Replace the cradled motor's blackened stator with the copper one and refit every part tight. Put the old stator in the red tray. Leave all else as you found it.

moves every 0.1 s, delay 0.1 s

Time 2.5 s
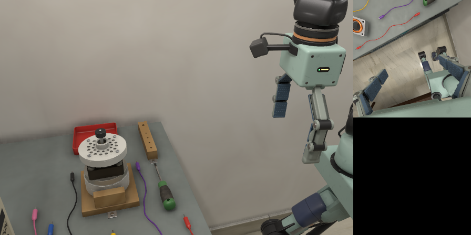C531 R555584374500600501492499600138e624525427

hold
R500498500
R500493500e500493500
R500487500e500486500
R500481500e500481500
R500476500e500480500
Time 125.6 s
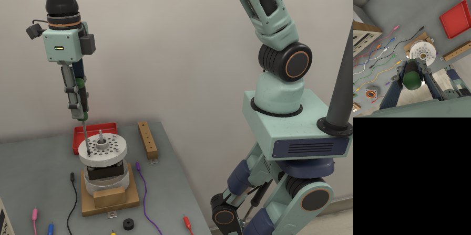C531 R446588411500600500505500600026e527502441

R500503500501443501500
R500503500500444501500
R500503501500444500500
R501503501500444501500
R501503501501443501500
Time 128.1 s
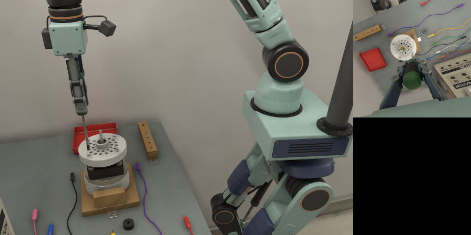C531 R447585411500600500515500401026e522503457

R498499504500551499500
R498499505500553500500
R498499505501553500500
R498499506500553500500
R497500506500552500500
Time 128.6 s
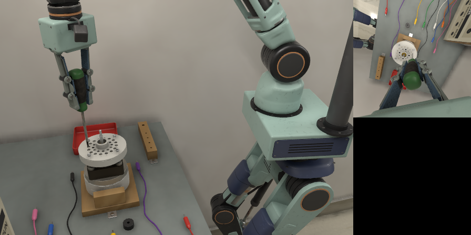C531 R446584414500600500428500430026e524502454

R497499506500553499500
R497499505500553499500
R497499506500554499500
R497499507500553500500
R497499507501553500500
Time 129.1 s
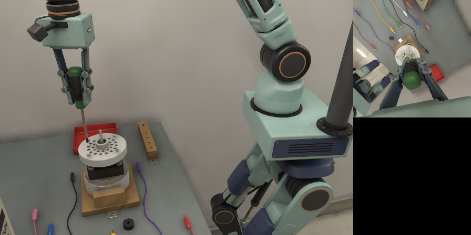C531 R445584417500600500403500522026e525502450

R497499507501553499500
R497499507500554499500
R497499507500553500500
R498499507500553500500
R498499507500553500500
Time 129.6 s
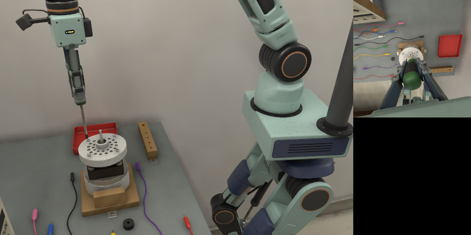C531 R443583421500600500465500594026e526501447

R498499508500553499500
R498499508500553499500
R498499508500552500500
R499499507501552500500
R499499507500554499500
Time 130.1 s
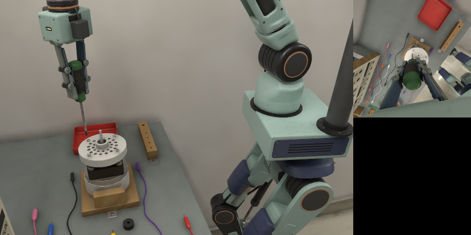C531 R442583425500600500559500581026e527501444

R499500507500553499500
R499499507500550500500
R500499504500531500500
R500499501500511500500
hold
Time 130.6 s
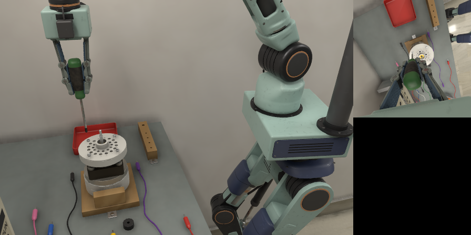C531 R442582428500600500598500517026e528501442

hold
R501509500500504500500
R501518500500508500500e499502493
R500518500500506500500
R500512500500499500500
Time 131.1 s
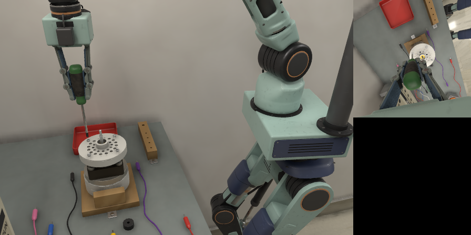C531 R442587428500600500600500509026e528502440

R500507500500479500500
R499504500500459501500
R499504500501448501500
R499504500500446501500
R499504500500446500500
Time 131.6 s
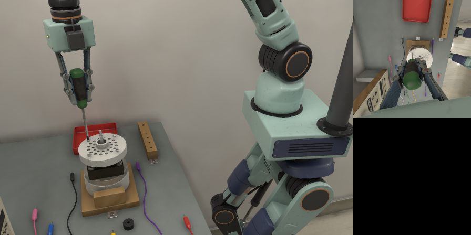C531 R442589428500600500578500563026e527502442

R499504500501447500500
R499504499501446501500
R500504500500446501500
R500504500500447500500
R500504500501447500500
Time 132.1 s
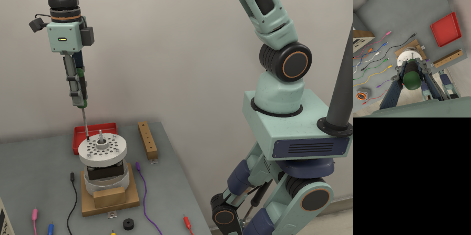C531 R442589427500600499490501599026e526502447

R500504500501447501500
R501504501500447501500
R501504501500446500500
R500504500501446500500
R501504501501447501500
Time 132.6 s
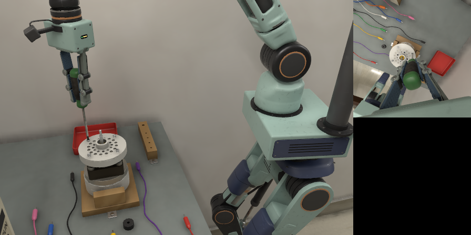C531 R442589427500600499411500546026e525502452

R501504502500447501500
R501504502500447501500
R500504502501447500500
R500504502501446500500
R501503502501447501500
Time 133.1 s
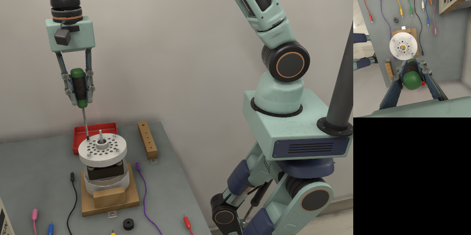C531 R443589427500600499408500461026e524502457

R501503502500447501500
R500503503501447500500
R499503503501447500500
R500503503501450500500
R500503502500469500500
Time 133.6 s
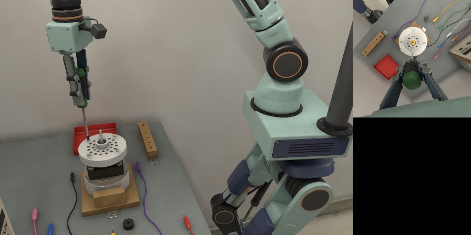C531 R443589427500600500490500400026e522503462

R500503502500488500500
hold
hold
R500500501501503500500
R500498500501511499500
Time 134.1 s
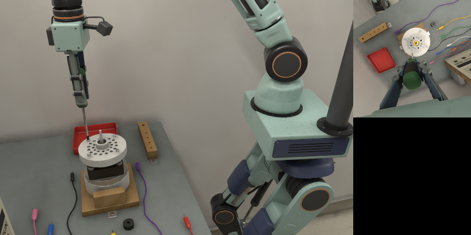C531 R443589428500600499508499400026e522503464

R500497500501529499500
R500498500501546499500
R500499499501554500500
R500500499501556500500
R499500499501556499500
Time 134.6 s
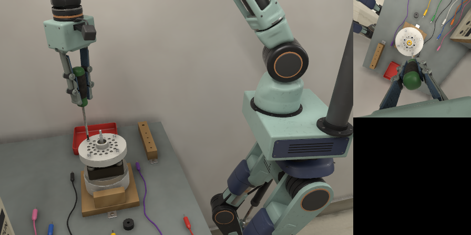C531 R443588428500600500442500419026e523502460

R499500499500556499500
R499500499500556499500
R499500499501556500500
R499500499501556499500
R499500500500557499500
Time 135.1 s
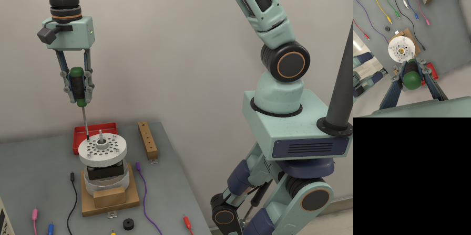C531 R442588427500600500401500510026e524502454

R499500501500555500500
R499500501501555500500
R499500501501556499500
R499500501500557499500
R499500501500556500500
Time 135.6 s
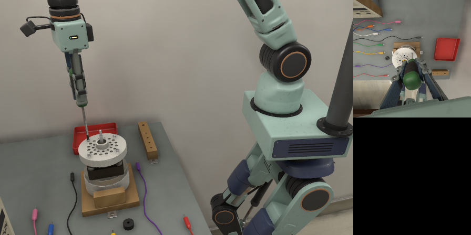C531 R442588427500600500460500591026e525502449

R500500501501555500500
R500500501501556499500
R500500501500556499500
R500500501500556500500
R501500501500556500500
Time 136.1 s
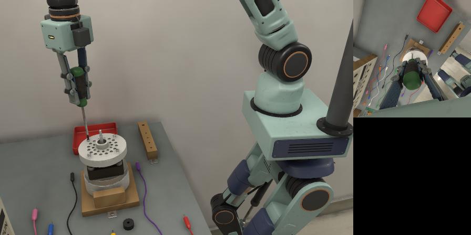C531 R441588428500600500549500587026e526502445

R501500501500557500500
R501501501500553499500
R501503500500541499500
R500505500500523500500
R500504500501490501500
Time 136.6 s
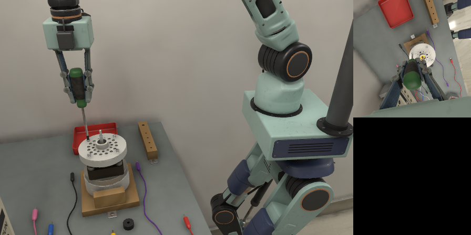C531 R442589428500600500600500505026e527502441

R499504500501460501500
R498504500500445500500
R498504501500443500500
R499504500500443501500
R500504500501443501500
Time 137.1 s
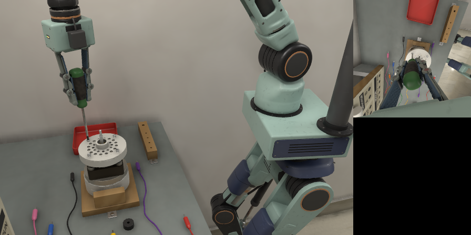C531 R442589428500600500568500573026e526502443

R499504500501442501500
R499504500501441500500
R500504500500443500500
R500503500500443501500
R501503500501443501500
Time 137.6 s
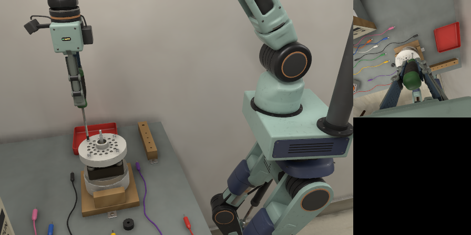C531 R442589427500600499471501596026e525502448

R500503500501442501500
R500503501501442500500
R501503501500443500500
R501503502500442501500
R501503502501442501500
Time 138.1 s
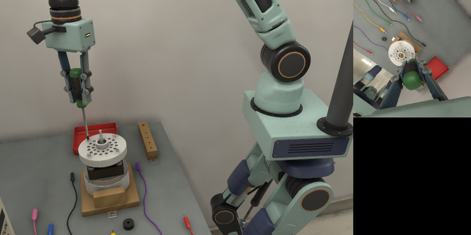C531 R442589427500600499402500522026e524502453

R501503502501443501500
R501503502501442500500
R500503503501442500500
R500503503501442500500
R500503503501443501500
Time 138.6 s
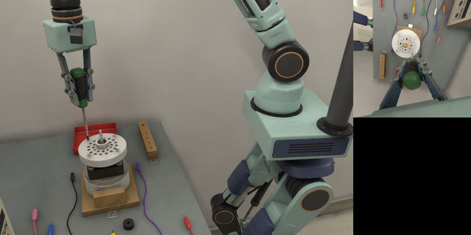C531 R443589427500600500433500426026e523502459

R500503503501446501500
R500503503501465500500
hold
hold
R500503501501499500500
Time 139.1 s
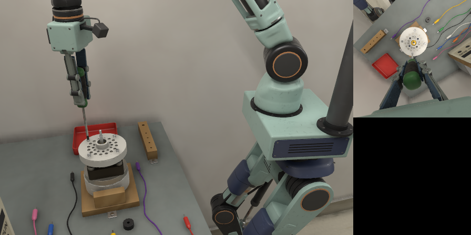C531 R443589427500600499487499401026e522503463

hold
hold
R499500501501503500500
R499498501501510500500
R500497501501528499500
R500498500501545500500
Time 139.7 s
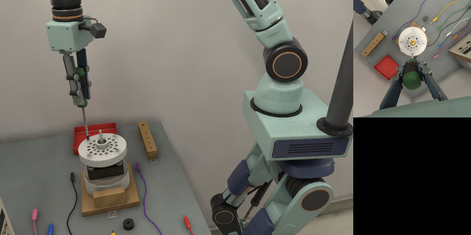C531 R443588427500600499475499403026e522503462

R500499499501554500500
R499500498501556500500
R498500499501556499500
R498500499500556500500
R499500499500556500500
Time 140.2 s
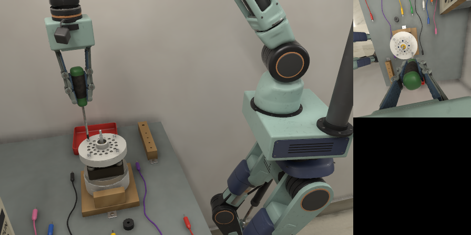C531 R442588427501600500405501470026e524502457

R499500500500556500500
R498500500500556500500
R498500500500556500500
R499500501501556500500
R499500501501556500500
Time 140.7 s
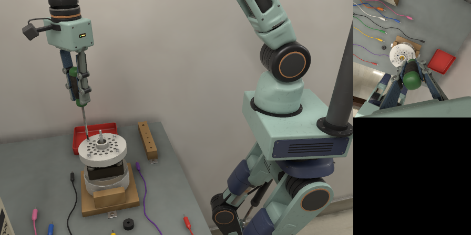C531 R442588427500600500426500567026e525502452

R499500501500556500500
R499500502500555500500
R500500502500555499500
R500500501501556499500
R500500501501557500500
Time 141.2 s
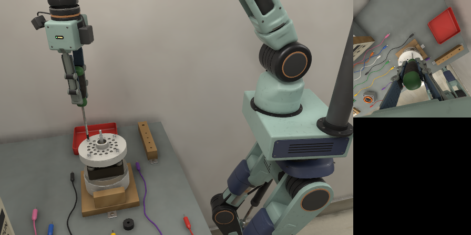C531 R441588428500600500521500598026e526502447

R500500501501556500500
R501500501500555500500
R501500501500557500500
R501500500500556500500
R501501500500553499500
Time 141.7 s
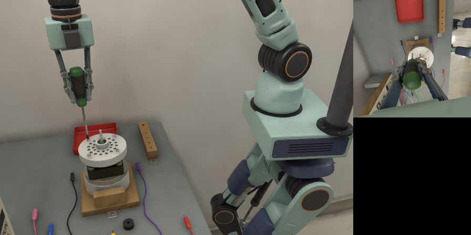C531 R442588428500600500595500531026e527502442

R501503500500542499500
R500505500500523500500
R500505501501489500500
R499504500501460501500
R498504500501446501500
